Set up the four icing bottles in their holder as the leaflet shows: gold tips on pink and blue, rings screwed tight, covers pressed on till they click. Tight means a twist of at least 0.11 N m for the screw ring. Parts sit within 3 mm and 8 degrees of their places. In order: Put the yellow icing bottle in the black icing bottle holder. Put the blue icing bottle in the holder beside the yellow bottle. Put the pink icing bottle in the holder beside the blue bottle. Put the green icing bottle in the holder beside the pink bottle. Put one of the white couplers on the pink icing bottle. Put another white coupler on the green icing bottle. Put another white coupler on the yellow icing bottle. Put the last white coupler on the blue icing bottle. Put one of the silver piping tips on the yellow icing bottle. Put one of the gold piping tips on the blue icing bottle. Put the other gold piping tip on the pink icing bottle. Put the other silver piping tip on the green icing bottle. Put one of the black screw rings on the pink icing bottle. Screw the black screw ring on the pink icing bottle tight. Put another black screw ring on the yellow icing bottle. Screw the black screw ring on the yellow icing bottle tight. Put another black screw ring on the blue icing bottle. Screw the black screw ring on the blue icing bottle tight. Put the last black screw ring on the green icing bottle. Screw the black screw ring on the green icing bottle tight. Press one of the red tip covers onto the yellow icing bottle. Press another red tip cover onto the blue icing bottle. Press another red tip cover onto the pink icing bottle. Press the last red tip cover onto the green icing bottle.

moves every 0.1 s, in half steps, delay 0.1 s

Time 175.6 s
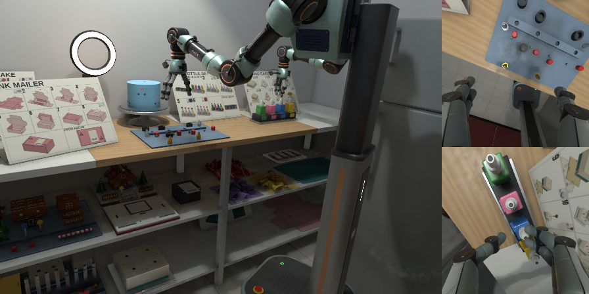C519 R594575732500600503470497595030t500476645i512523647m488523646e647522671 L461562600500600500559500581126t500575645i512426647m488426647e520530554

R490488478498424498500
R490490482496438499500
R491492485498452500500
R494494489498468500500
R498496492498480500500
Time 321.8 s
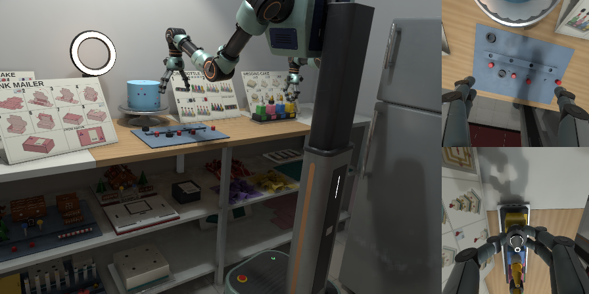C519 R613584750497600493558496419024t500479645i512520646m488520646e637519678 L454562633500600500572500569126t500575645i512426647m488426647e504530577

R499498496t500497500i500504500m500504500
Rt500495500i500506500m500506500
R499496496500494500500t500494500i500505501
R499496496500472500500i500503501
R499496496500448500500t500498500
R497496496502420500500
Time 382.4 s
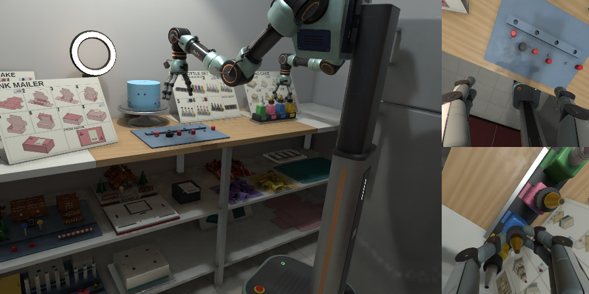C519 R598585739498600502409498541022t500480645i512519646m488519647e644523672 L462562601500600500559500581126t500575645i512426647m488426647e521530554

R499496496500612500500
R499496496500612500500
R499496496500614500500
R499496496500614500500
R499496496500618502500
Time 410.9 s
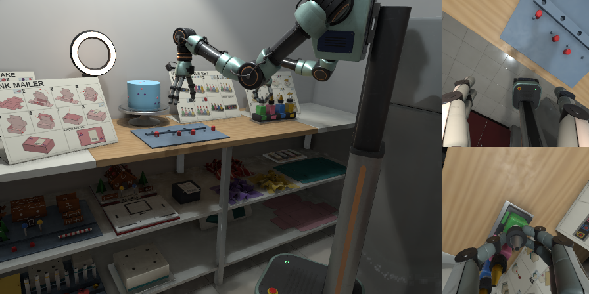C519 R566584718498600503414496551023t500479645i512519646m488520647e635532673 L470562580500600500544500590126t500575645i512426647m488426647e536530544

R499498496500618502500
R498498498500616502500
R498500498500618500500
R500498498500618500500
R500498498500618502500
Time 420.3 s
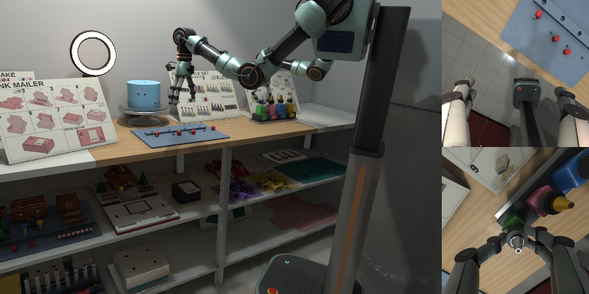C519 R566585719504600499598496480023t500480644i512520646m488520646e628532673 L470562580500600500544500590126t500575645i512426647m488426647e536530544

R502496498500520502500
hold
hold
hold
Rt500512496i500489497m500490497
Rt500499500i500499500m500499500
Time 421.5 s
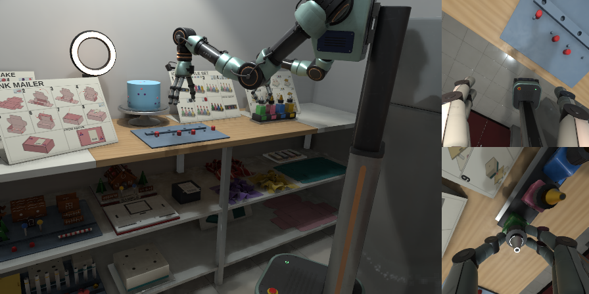C519 R566585719503600498595497469031t500476645i512524646m488524646e629531673 L470562580500600500544500590126t500575645i512426647m488426647e536530544

R501498496502424500500t500497500i500501500m500501500
R501498496500402498500i500501500m500502500
R501498494500390498500t500498500
R501498494500388500500t500498501
R501498496500388500500
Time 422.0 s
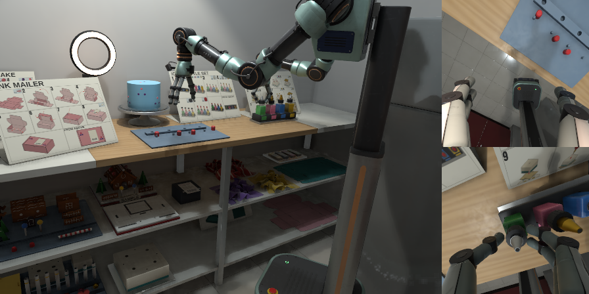C519 R566585719504600501587496549037t500473645i512526646m488527646e629533672 L470562580500600500544500590126t500575645i512426647m488426647e536530544

R501496496500388500500i500501500
R503496495500388500500
R503498495500388500500
R504498497500390500500
R504496497500388500500
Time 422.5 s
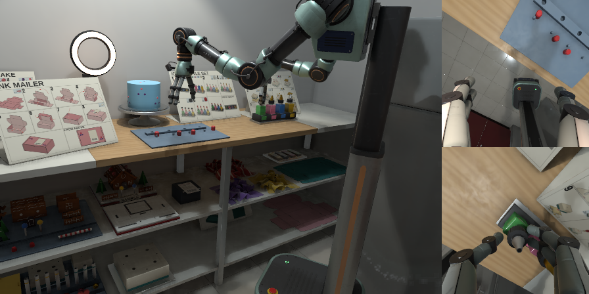C519 R566585718501600504503496600039t500471646i512527646m488527646e632533672 L470562580500600500544500590126t500575645i512426647m488426647e536530544

R504496497502388500500
R504498497502390500500
R504498497500388498500
R504496497500388498500
R502496500500390500500
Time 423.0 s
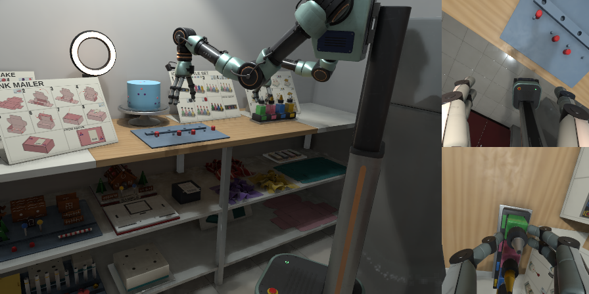C519 R566585718498600504421496561039t500471646i512527646m488527646e635532673 L470562580500600500544500590126t500575645i512426647m488426647e536530544

R502498500500388500500
R502498500500390500500
R502496500500390500500
R502496500500388500500
R502498498502390500500
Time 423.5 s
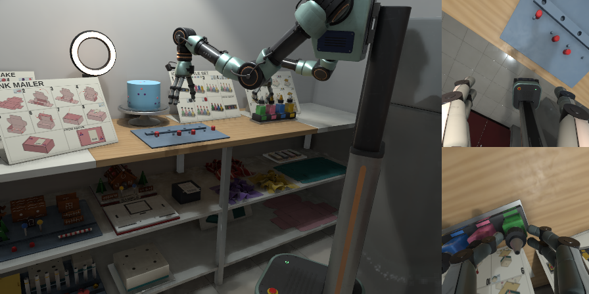C519 R567585719496600500407496464039t500471646i512527646m488527646e635531674 L470562580500600500544500590126t500575645i512426647m488426647e536530544

R502498498502388498500
R500498498500388498500
R500496500500390500500
R500496500500388500500
R500498498502392500500
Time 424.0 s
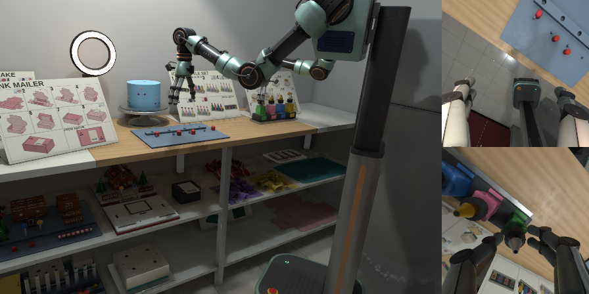C519 R566585719499600497493497400039t500471646i512527646m488527646e632531674 L470562580500600500544500590126t500575645i512426647m488426647e536530544

R499498496502396500500
R500496498500416500500
R500496498500442500500
R499498496500464500500
R501498496500480500500
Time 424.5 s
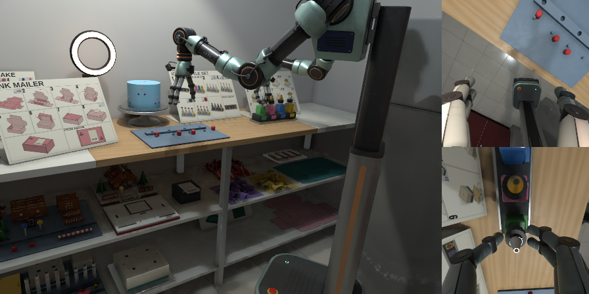C519 R566585719501600497564497423039t500471646i512527646m488527646e630531674 L470562580500600500544500590126t500575645i512426647m488426647e536530544

hold
hold
hold
Rt500506500i500496501m500496501
hold
R502498498502498500500t500506499i500496500m500496500
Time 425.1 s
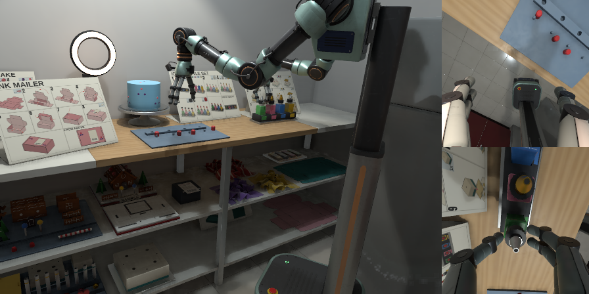C519 R566585719502600497568497427037t500472646i512527646m488527646e630531674 L470562580500600500544500590126t500575645i512426647m488426647e536530544

Rt500506500i500494500m500495500
R501498496500500500500t500506500i500494500m500494500
Rt500499500
Rt500505498i500496499m500497499
R502498498500504500500t500517494i500489496m500490496
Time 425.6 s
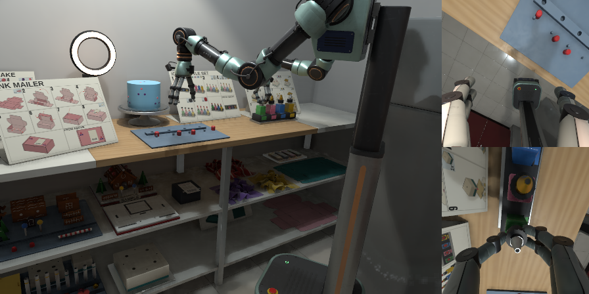C519 R566585719502600497568497427027t500477646i512521647m488521647e630531674 L470562580500600500544500590126t500575645i512426647m488426647e536530544

R502498498500524500500t500527488i500482493m500483493
R502496498500550500500t500529486i500479491m500480492
R504496497500578500500i500478491m500479492
R504496497500600502500t500527487
R503496495500608502500
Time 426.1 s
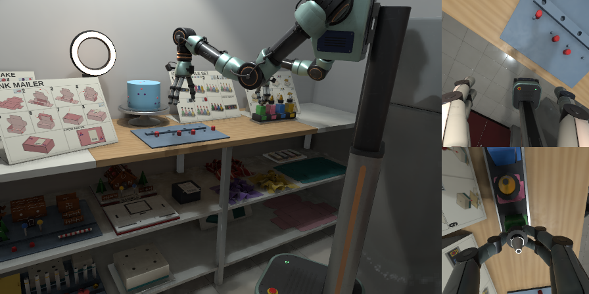C519 R566585719501600496539496408022t500481645i512520647m488520646e630531674 L469562580500600500544500590126t500575645i512426647m488426647e536530544

R503496495500610500500
R503496495500610500500
R503496493500612500500
R501496494500610502500
R501496494500612502500
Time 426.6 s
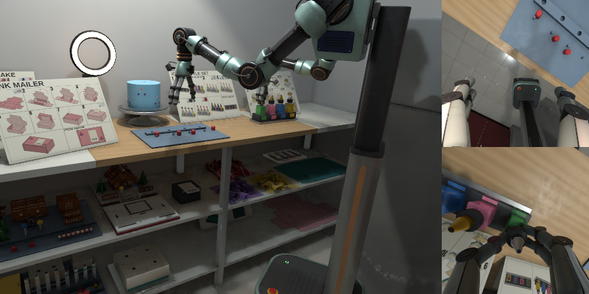C519 R567585719497600498435497424022t500481645i512520647m488520646e634531674 L470562580500600500544500590126t500575645i512426647m488426647e536530544

R501498494500614500500
R501498496500612500500
R499496494500612500500
R499496494500614502500
R499496496500614502500
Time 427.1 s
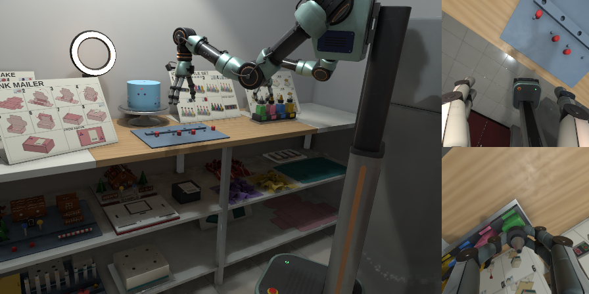C519 R567585718497600502400497507022t500481645i512520647m488520646e635532673 L470562580500600500544500590126t500575645i512426647m488426647e536530544

R501498496500612500500
R499496496500612500500
R499496496500610502500
R499496496500612502500
R500496498500612500500
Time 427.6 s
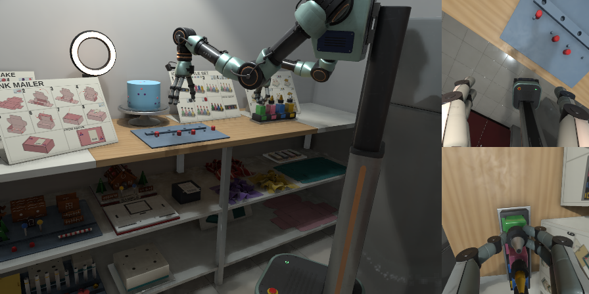C519 R566585718499600504456496590022t500481645i512520647m488520646e633533672 L470562580500600500544500590126t500575645i512426647m488426647e536530544

R500496498500610500500
R500496498500612500500
R500496498500614502500
R500496498500612502500
R500496498500610502500
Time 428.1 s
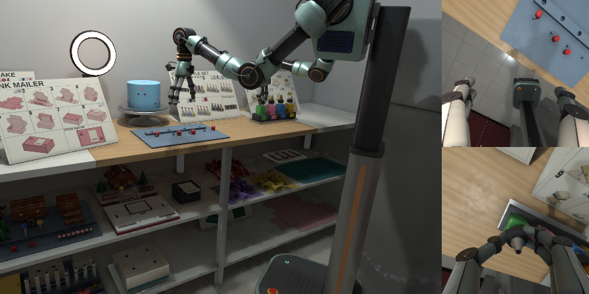C519 R566585719503600503556496583022t500481645i512520647m488520646e630533672 L470562580500600500544500590126t500575645i512426647m488426647e536530544

R500496498500610500500
R502496498500608500500
R502496498500604502500
R502496500500584502500
R502496500500560500500
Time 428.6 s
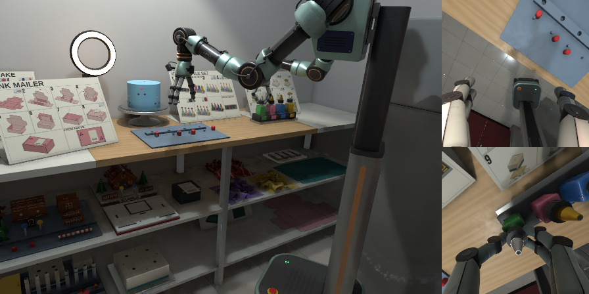C519 R566586719504600499600496498022t500481645i512520647m488520646e628532672 L470562580500600500544500590126t500575645i512426647m488426647e536530544

R502496498500536500500
R501496496500520500500
hold
R502496498500502502500
hold
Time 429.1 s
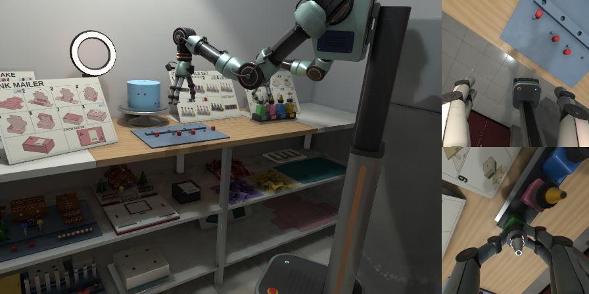C519 R566586719503600498594496466022t500481645i512520647m488520646e628532673 L470562580500600500544500590126t500575645i512426647m488426647e536530544

hold
hold
hold
R501494496
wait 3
Rt500514495i500488496m500489496
Rt500501500i500499500m500499500
Rt500499500i500501500m500501500
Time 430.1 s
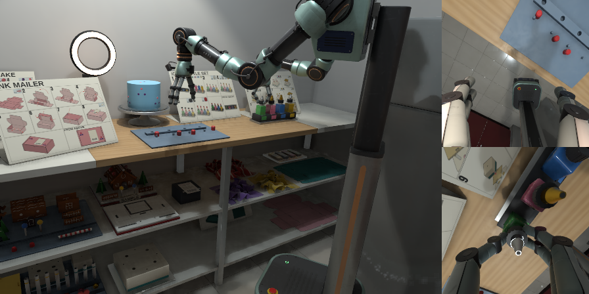C519 R566585719503600498594497466023t500480645i512520647m488520646e629532673 L470562580500600500544500590126t500575645i512426647m488426647e536530544

Rt500498500i500503500m500503500
Rt500497500i500504500m500504500
R501496496500496500500t500494500i500506500m500506500
R501496496500476500500
R499498496502452500500m500503500
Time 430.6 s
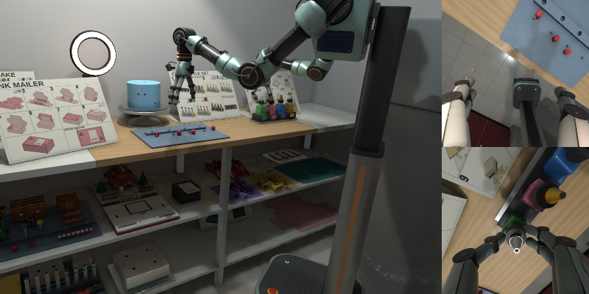C519 R566585719503600498595497469035t500474646i512526647m488526647e629532673 L470562580500600500544500590126t500575645i512426647m488426647e536530544

R499498496502422500500
R501498496500398498500
R501498496500390498500
R501496494500388500500
R501496494500388500500
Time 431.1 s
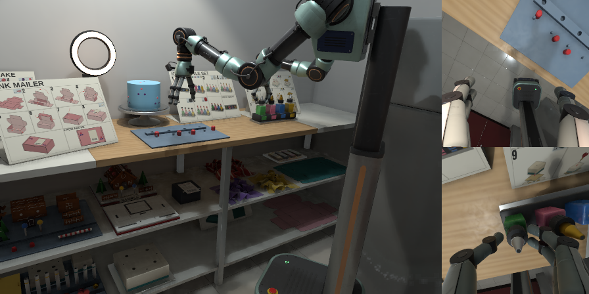C519 R565585719504600501587496549039t500472646i512528647m488528647e628532672 L470562580500600500544500590126t500575645i512426647m488426647e536530544

R503496495500386500500
R503498495500388500500
R503498495500386500500
R504498497500386500500
R504496497502388500500
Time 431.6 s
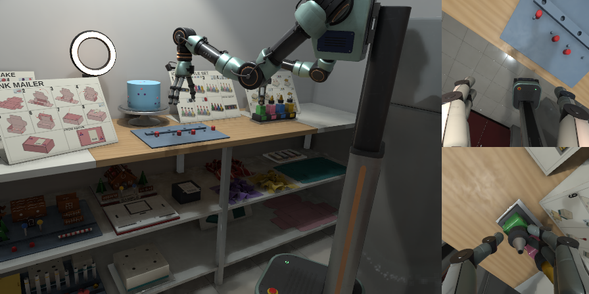C519 R566585718500600504490496599039t500472646i512528647m488528647e632533672 L470562580500600500544500590126t500575645i512426647m488426647e536530544

R504496497502388500500
R504498497500388498500
R504498499500388498500
R502498500500388500500
R502498498500386500500
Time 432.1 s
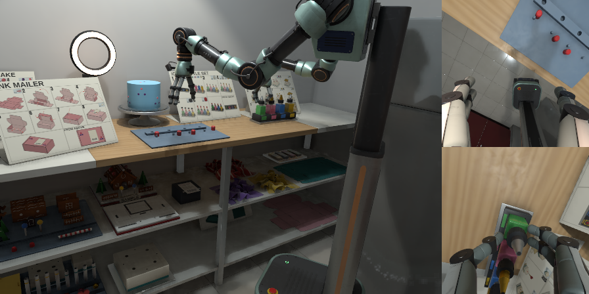C519 R566585718497600503409496542039t500472646i512528647m488528647e635532673 L470562580500600500544500590126t500575645i512426647m488426647e536530544

R504496499500392500500
R504496499500412500500
R502496500500434500500
R500498498500460500500
R499498496500478500500
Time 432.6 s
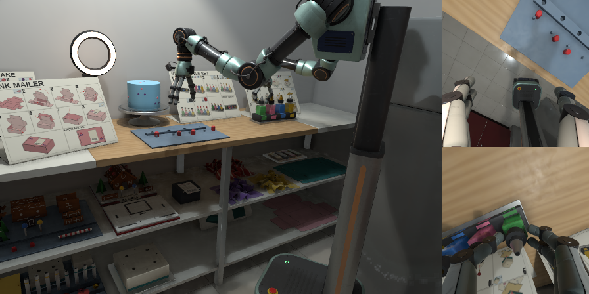C519 R567585719496600500404496473039t500472646i512528647m488528647e635531674 L470562580500600500544500590126t500575645i512426647m488426647e536530544

R501498496
R502496498502498500500
hold
R501498496500500500500
Rt500505500i500494500m500495500
Rm500494500
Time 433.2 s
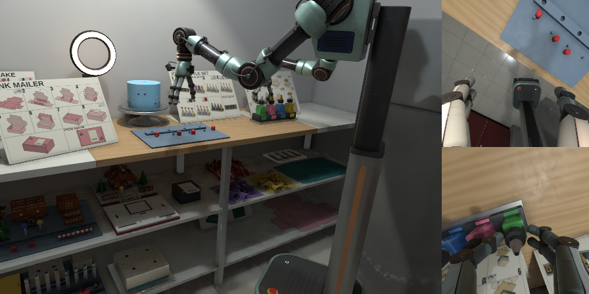C519 R566585718496600500406496467039t500472646i512528647m488528647e635531673 L470562580500600500544500590126t500575645i512426647m488426647e536530544

R502496498t500505500i500494500
Rt500506500i500493500m500494500
Rt500500499i500493500m500494500
Rt500499500i500493500m500499500
Ri500493499
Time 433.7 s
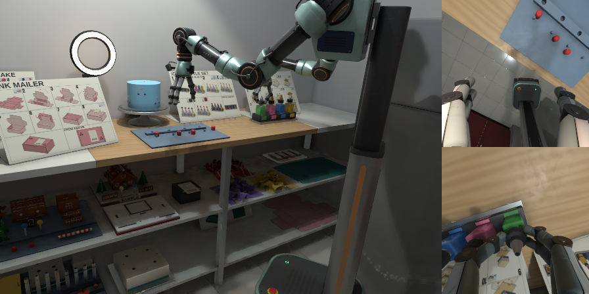C519 R567585718496600500406496467026t500477646i512519647m488522647e635531674 L470562580500600500544500590126t500575645i512426647m488426647e536530544

Rt500501500i500498499m500498499
R502498498500502500500t500512496i500492497m500490497
R502498498500524500500t500521492i500486494m500484494
R501496496500550500500t500519493i500487495m500486495
R501496496500578500500t500520492i500486494m500484494
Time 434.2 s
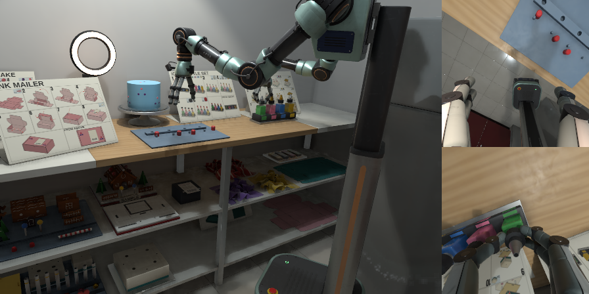C519 R566585718496600500402496480023t500477645i512515646m488519647e635531673 L470562580500600500544500590126t500575645i512426647m488426647e536530544

R501496496500600500500i500486494m500483494
R499496496502612500500t500520492i500485494
R499496496502612500500t500522491i500484494m500481493
R499496496500610502500t500525489i500482492m500479492
R499496496500614502500t500526488i500481492m500477491
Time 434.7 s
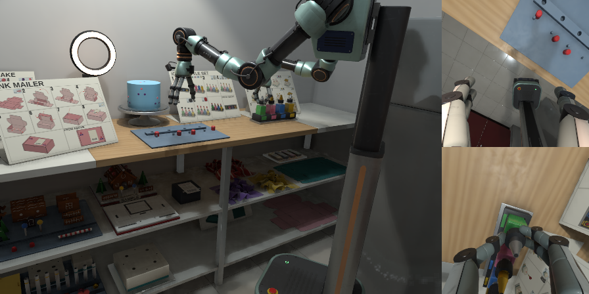C519 R566585718498600504425496566022t500478645i512514646m488519646e634532672 L470562580500600500544500590126t500575645i512426647m488426647e536530544

R499496496500614500500
R499496496500610500500
R499496496500612502500
R500496498500612502500
R500496498500614500500
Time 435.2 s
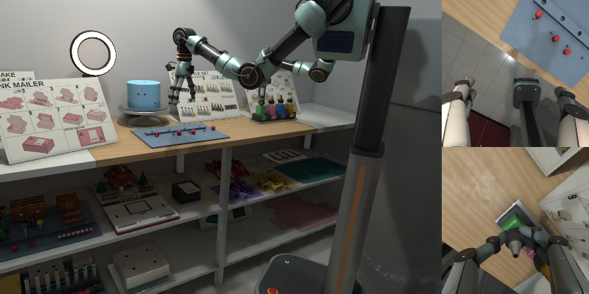C519 R566586718502600504531496595021t500478645i512514646m488519646e631533671 L470562580500600500544500590126t500575645i512426647m488426647e536530544

R500498498500610500500
R500498498500612502500
R502496498500606502500
R502498498500588502500
R499498496500566500500
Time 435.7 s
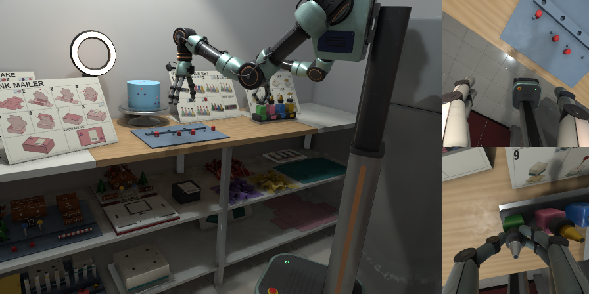C519 R566586719504600501594496535021t500478645i512514646m488520647e629533672 L470562580500600500544500590126t500575645i512426647m488426647e536530544

R499496496498540500500
R499498496498522502500
R499498496500510502500
hold
hold
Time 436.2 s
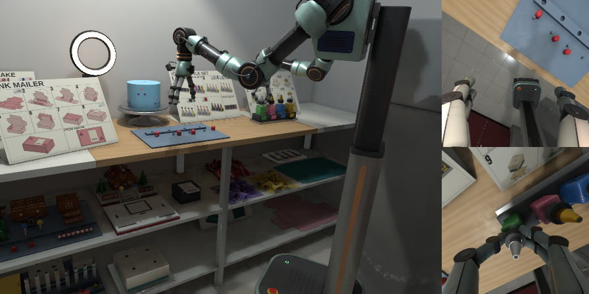C519 R566586719504600500600496508021t500479645i512514646m488520647e628532672 L470562580500600500544500590126t500575645i512426647m488426647e536530544

Rt500520492i500486494m500482493
Rt500507498i500495498m500494498
Rt500499500i500501500m500501500
Rt500498500i500502500m500502500
R499498496500498500500t500497500i500502500m500502500
R501496496t500496500i500503500m500503500
R501486496500500500500t500494500i500512500m500506500
R501474496t500497500i500513499
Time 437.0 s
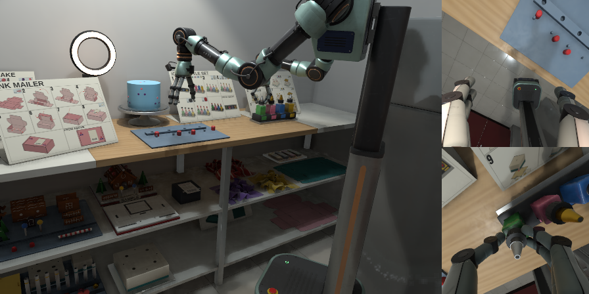C519 R565585719504600500600496509032t500473645i512520647m488525647e628532673 L469562580500600500544500590126t500575645i512426647m488426647e536530544

R499452494i500510500m500503500
R495436493i500503500
R481436487500494502500i500499501m500499500
R470446479500486502500i500498500
R460470471500482502500
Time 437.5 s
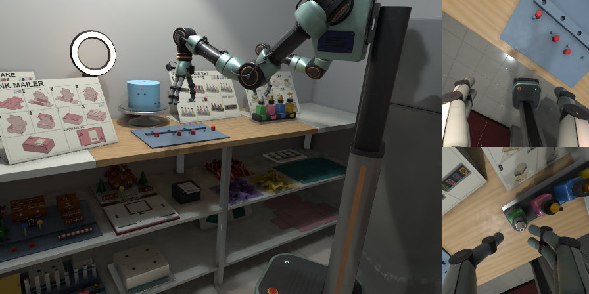C519 R563572717503600500599497512039t500472645i512529647m488528647e627530675 L470562580500600500544500590126t500575645i512426647m488426647e536530544

R453492466500480502500
R452512462500480502500
R456520464501482504500
R466518472501486504500
R478512480500490502500
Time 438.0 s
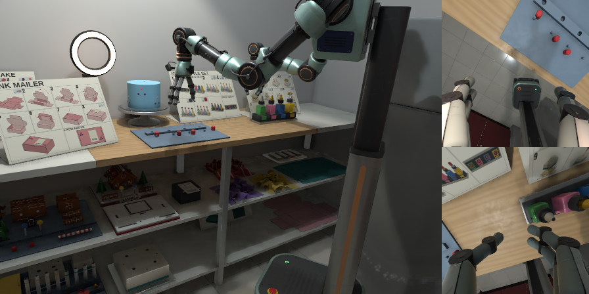C519 R550573709501600501596499529039t500472645i512528646m488527647e617533669 L469562580500600500544500590126t500575645i512426647m488426647e536530544

R489506488
R495502493500498500500
hold
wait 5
R502500498
hold
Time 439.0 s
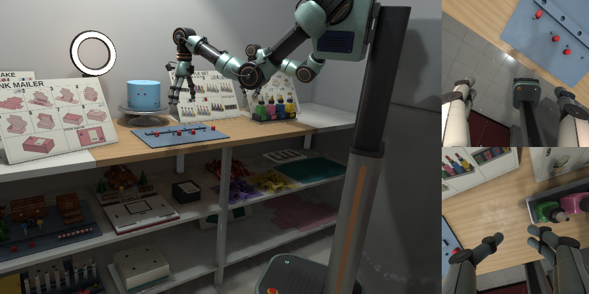C519 R548575707500600501595499532039t500472645i512528646m488527647e614534666 L470562580500600500544500590126t500575645i512426647m488426647e536530544

hold
hold
B500500503
B502501511
B504502523
B505502535
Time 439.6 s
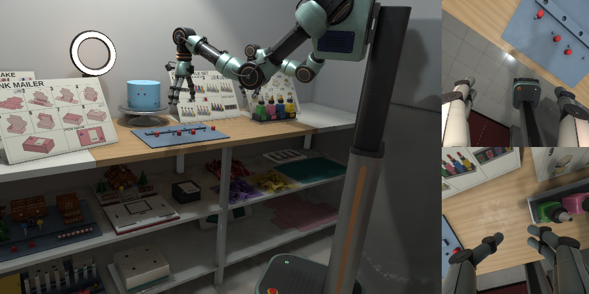C519 R546575706500600501594499533039t500472645i512528646m488527647e612534666 L469562578500600500543500590126t500575645i512426647m488426647e536530543

B506503546
R501496496 B508504557
B510505565
B510506571
B510506574
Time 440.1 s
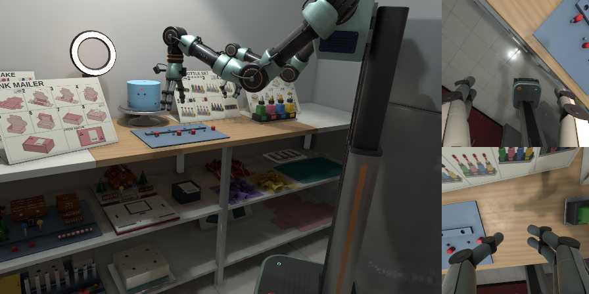C519 R512575686500600501585499552039t500472645i512528646m488527647e582534659 L464562545500600500523500597126t500575645i512426647m488426647e536530522

B511506578
B511506578
B511506575
B510505569
B509504566
